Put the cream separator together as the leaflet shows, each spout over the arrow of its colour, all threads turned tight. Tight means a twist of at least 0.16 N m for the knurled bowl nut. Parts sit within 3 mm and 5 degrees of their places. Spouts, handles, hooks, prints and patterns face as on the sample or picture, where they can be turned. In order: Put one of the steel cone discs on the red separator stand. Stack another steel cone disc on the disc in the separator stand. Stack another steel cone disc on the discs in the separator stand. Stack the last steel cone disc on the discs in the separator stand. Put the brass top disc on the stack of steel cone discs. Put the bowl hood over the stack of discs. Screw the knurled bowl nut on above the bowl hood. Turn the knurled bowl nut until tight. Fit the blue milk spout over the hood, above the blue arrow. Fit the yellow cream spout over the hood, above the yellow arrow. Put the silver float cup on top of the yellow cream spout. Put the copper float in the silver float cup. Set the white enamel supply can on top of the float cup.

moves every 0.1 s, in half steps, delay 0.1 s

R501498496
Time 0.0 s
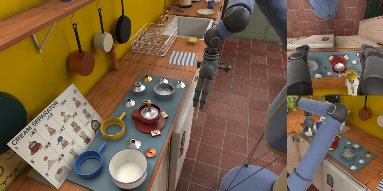C540 R562652437500600500453500412152t500408677i515590678m485590678e624549528

B501503501
B505511504
R499500496 B511522508
B515532512
B519541515
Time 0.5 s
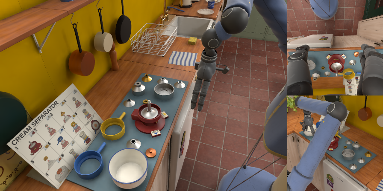C540 R557651431500600499454499411152t500408677i515590678m485590678e618549524

B523549518
B526555520
B527558521
B527560522
B527560522
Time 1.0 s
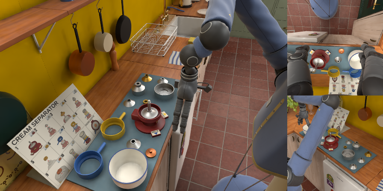C540 R532652401500600500460500408152t500408677i515590678m485590678e589549501

B526557521
B524551519
B521544516
B517536513
B513527510
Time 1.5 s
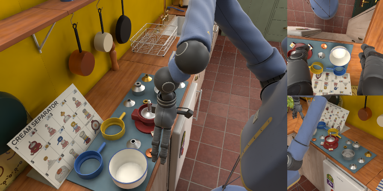C540 R512652373500600500466500406152t500408677i515590678m485590678e559549473

B507516506
hold
hold
hold
hold
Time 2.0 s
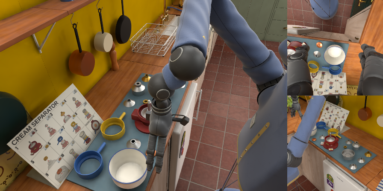C540 R507652365500600500468500405152t500408677i515590678m485590678e552549465

hold
hold
hold
hold
hold
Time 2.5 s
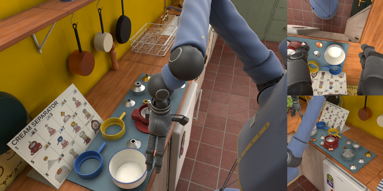C540 R507652365500600500468500405152t500408677i515590678m485590678e552549465

hold
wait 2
Re494500501
hold
R503500497e489494501
Re487492503
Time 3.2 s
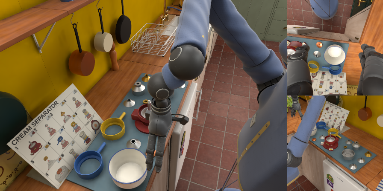C540 R507652365500600500468500405152t500408677i515590678m485590678e551549466

Re485490502
Re485492502
Re485488502
Re483488502
Re481486502
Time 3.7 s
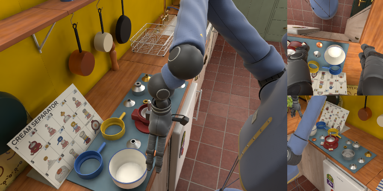C540 R507652365500600500468500405152t500408677i515590678m485590678e548546466

Re479484503
Re479484503
Re479484501
Re479484501
Re479482501
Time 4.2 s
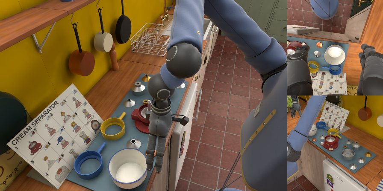C540 R507652365500600500468500405152t500408677i515590678m485590678e543541466

R503500497e479482501
Re479484501
Re479486501
Re479484501
Re480482499
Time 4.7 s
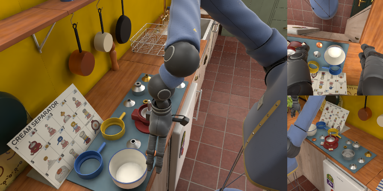C540 R507652365500600500468500405152t500408677i515590678m485590678e538536466

Re480482499
Re480484499
Re480484499
Re480484499
Re482484500
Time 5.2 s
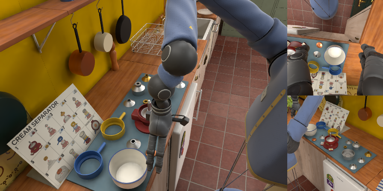C540 R507652365500600500468500405152t500408677i515590678m485590678e533530465

Re482484498
R502496499e482484498
Re482484498
R503498497e482486498
Re483486496
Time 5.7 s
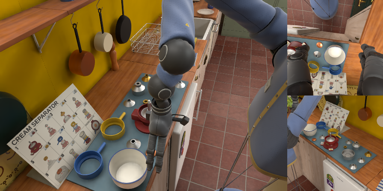C540 R507652365500600500468500405152t500408677i515590678m485590678e529525464

Re486488497
Re488492499
Re490494500
Re492492500
R502496499
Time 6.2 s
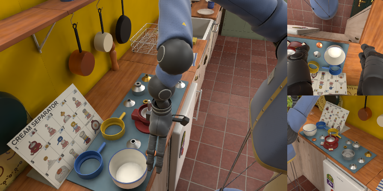C540 R507652365500600500468500405152t500408677i515590678m485590678e525522462

Re495498503
hold
hold
hold
hold
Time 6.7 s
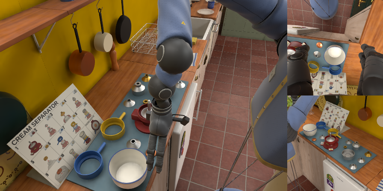C540 R507652365500600500468500405152t500408677i515590678m485590678e524521462

hold
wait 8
R500482500t500502500i500498500m500498500
R496470507t500511500i500489500m500489500
R483486529500504500500t500512500i500488500m500488500
R471516552500508500500t500510499i500490499m500490499e498512541
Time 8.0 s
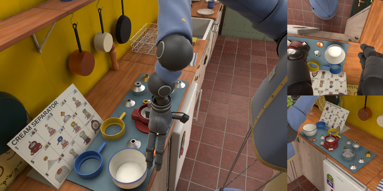C540 R506649366500600500468500405151t500413677i515586679m485586679e526519464

R461542567500510500500t500508499i500490499m500490499
R458556572500512500500t500506500i500489500m500489500
R459562572502514500500t500506500i500488500m500488500
R460560570502514500500t500507500i500488500m500488500e492542548
R460558569501516502500t500507500i500488500m500488500e495540546
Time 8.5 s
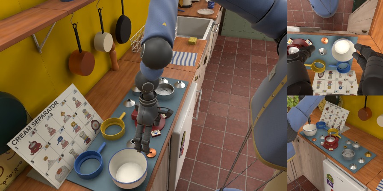C540 R496660383501600500459500409117t500427677i515567678m485567678e524527477

R460558569501516502500t500508500i500488500m500488500e494544548
R458558570501516502500t500508500i500488500m500488500e494546548
R460562570500516500500t500509500i500488496m500488496e495548546
R460562569500514500500t500509500i500488490m500488490
R463566565501512502500t500510500i500487483m500487483
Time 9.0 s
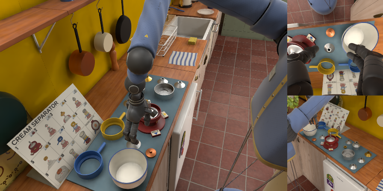C540 R485677403501600500446500416086t500439677i515548677m485548677e523538489

R466574555501512502500t500509500i500489487m500489487
R474582545501510502500t500511493i500497493m500497493e488562522
R483582529501506502500t500512488i500497498m500497498e485558509
R490574516t500512484e486554505
R497558505t500510490i500499499m500499499e488546499
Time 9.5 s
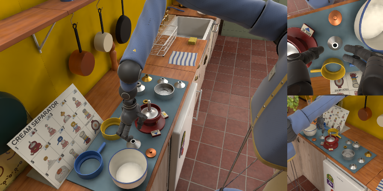C540 R476698417500600500438500421054t500457670i515533661m485533661e520553496

R502538500500500500500t500505501i500495499m500495499e492534500
R500516498t500496504i500499500m500499500e495516497
Rt500500497
R503498497t500503494
R503498497t500503496i500498499m500498499
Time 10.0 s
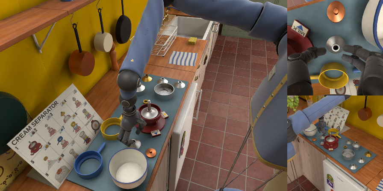C540 R475707419500600500438500422044t500464663i515530660m485530660e519559496

Rt500506498i500494498m500494498
Rt500501499i500501500m500501500
R501496496
R503496495t500498500
R503496495
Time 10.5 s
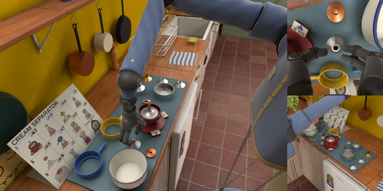C540 R476707418500600500438500422039t500468658i515529659m485529659e519559496

hold
hold
R499510498t500506500i500496500m500496500
R496522499t500507500
R496528499500500502500i500495500m500495500
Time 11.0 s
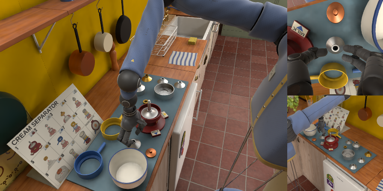C540 R476708418500600500438500422039t500469658i515530660m485530660e518560496

R496526499i500495500m500495500
R498518500t500501500i500496500m500496500
R500512498t500502500i500496500m500496500
Rt500503500i500496500m500496500
R503500497t500503500i500496500m500496500
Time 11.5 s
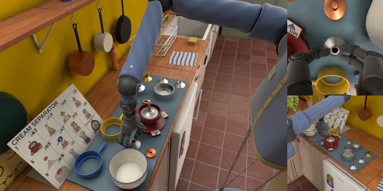C540 R474714418500600500438499422026t500475658i515523660m485523660e517565495

Rt500503500i500496500m500496500
Rt500504500i500496500m500496500
R500498498t500504500i500496500m500496500
Rt500501500i500496500m500499500
Rt500501499i500499500
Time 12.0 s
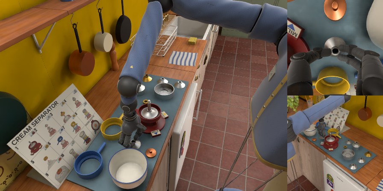C540 R475715418499600500438499422017t500479659i515518660m485518660e517565496

Rt500504497i500498498m500497498
Rt500505497i500497498m500496498
hold
R501496496t500506497i500496498m500495498
R501488496502500499500
R500474498e501480494
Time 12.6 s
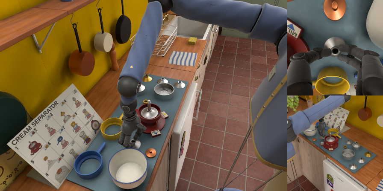C540 R475714418500600500438500422016t500479659i515517660m485518660e517565495

R502456500i500495498e508466502
R505438503
R511420513
R519410523e531440532
R524408537t500507497m500494498e539436543
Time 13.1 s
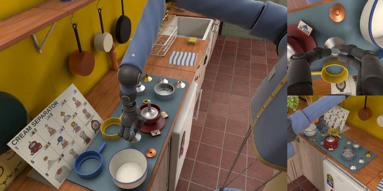C540 R476699421500600500438500422016t500479659i515517660m485518660e520555498

R531412549t500508496i500494497e547438553
R539422559e553446560
R544430564e558454566
R545434567m500493497e562456565
R543432568e567454564
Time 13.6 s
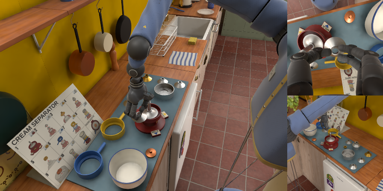C540 R486678436499600500438500422016t500479659i515517660m485518660e534539512

R543432566e569458562
R544438564e568464560
R541472560e553486552
R533506549e535508544
R520528530e512520526
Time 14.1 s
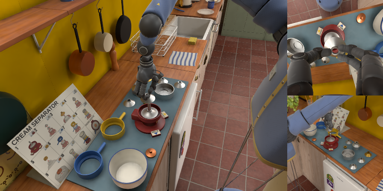C540 R497666453500600500438500422016t500479659i515517660m485518660e552528529

R506528508
R503518497
hold
hold
R502496499
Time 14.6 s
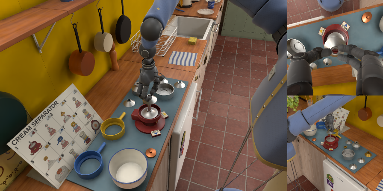C540 R498671456500600500438500422016t500479659i515517660m485518660e553532532

hold
hold
R496510499
R494522499
R496528499
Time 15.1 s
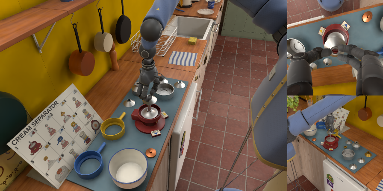C540 R498673456500600500438500422016t500479659i515517660m485518660e553532532

R499528498
R503528497
R503530497e488522499
R501538496e485528501
R503548497e482536500
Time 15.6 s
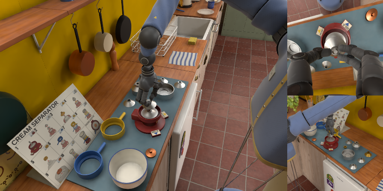C540 R498680456500600500438500422016t500479659i515517660m485518660e549538532

R502552499e483538502
R500548498e484538500
R503536497
R503520497
R503508497
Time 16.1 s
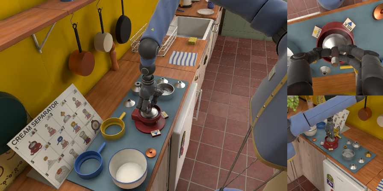C540 R498694456500600500438501422016t500479659i515517660m485518660e544546531

hold
hold
R500500498t500504498i500497499m500497499
Rt500499500i500499500m500499500
Rt500498500i500502500m500502500
R500496498t500497500i500503500m500503500
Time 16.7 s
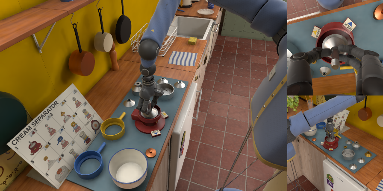C540 R498695456500600500438500422016t500478659i515517660m485518660e544547531

R500484498t500496500i500505500m500505500
R502470499t500492500i500509500m500509500
R503450497t500491501i500511500m500511500e518472509
R501432496t500494500m500508500e523458506
R496414499e531448508
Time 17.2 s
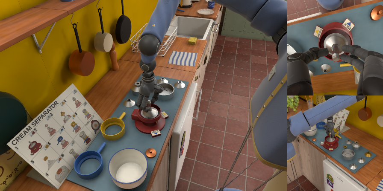C540 R498689457500600500438500422034t500470659i515526660m485527660e546544532

R491412510e535448509
R472450536e527478515
R454494563
R444524579e510556542
R443532581e506562541
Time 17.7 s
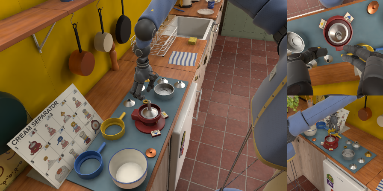C540 R490675466500600500438500421041t500467659i515531660m485531660e554535535

R445536579e502548525
R445532573e499554522
R447534573e500566527
R449540574
R452556569
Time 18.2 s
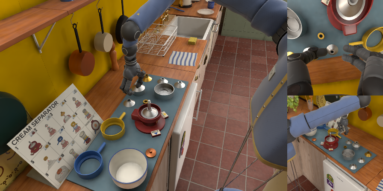C540 R475685488501600500438500422041t500467659i515531660m485531660e555550543

R460568554
R472574536e480550497
R485572521e481546495
R496556507
R500536498
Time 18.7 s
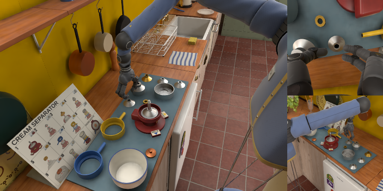C540 R466704500501600500438500422041t500467659i515531660m485531660e550563543

R501518496
hold
R501496496
hold
hold
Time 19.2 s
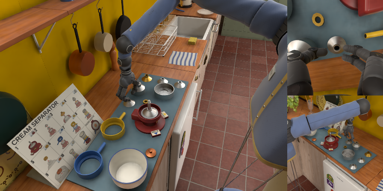C540 R466707500500600500438500422041t500467659i515531660m485531660e549566543

hold
R497508495t500508500i500495500m500495500
R493520494
R494526492i500495500m500495500
R496526493i500495500m500495500
R499518496i500495500m500495500
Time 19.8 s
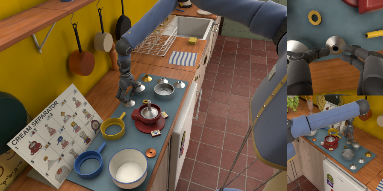C540 R465711499500600500438500422029t500475659i515526660m485526660e548569542

R502510499t500502500i500495500m500495500
Rt500503500i500495500m500495500
R503500497t500504499i500495500m500495499
Rt500504499i500495500m500495499
Rt500504500i500495500m500495500
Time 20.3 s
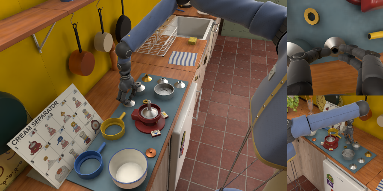C540 R465714499500600500438500422018t500478659i515519660m485519660e547571542

Rt500500499i500499499m500499499
Rt500503497i500497498m500497498
Rt500506496i500495497m500495497
Rt500507496i500495497
Rt500508496i500494497m500494498
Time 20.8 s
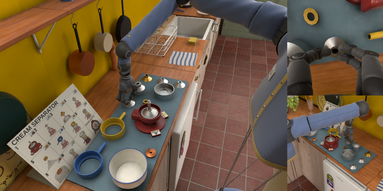C540 R465715499500600500438500422017t500478659i515517660m485517660e547571542

hold
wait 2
R500486498e499494498
R500470498e504484501
R503448495e508474502
R509428490e512464503
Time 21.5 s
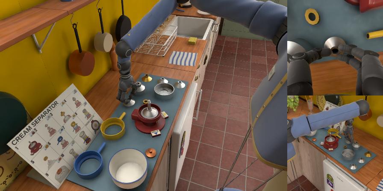C540 R465712499500600500438500422017t500478659i515517660m485517660e547569542

R516410477e517450504
R526402463e518446502
R538408447e518452502
R547418435e516454500
R553428427499500498500e513460497
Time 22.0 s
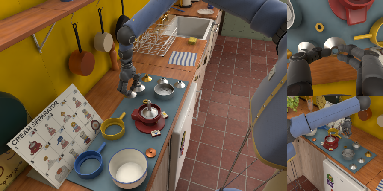C540 R469692494499600500438500422017t500478659i515517660m485517660e553555543

R556434425e508466494
R556434421e508466494
R556436421e505464489
R559436420e503464486
R558442422e501468486
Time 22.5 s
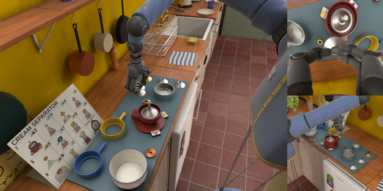C540 R485672473499600500438500422017t500478659i515517660m485517660e556544542

R553470429e493486486
R544506439e482506487
R526528461
R510532484
R503522495
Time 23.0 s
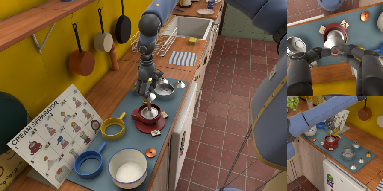C540 R497668457500600500438500422017t500478659i515517660m485517660e553540537

hold
hold
hold
hold
hold
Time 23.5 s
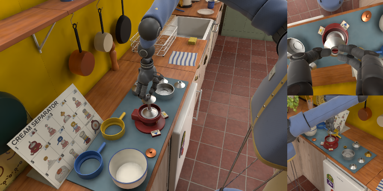C540 R497671456500600500438500422017t500478659i515517660m485517660e552542537

R503510497
R503522497
R503528497
R501526496
R501526496e493518502
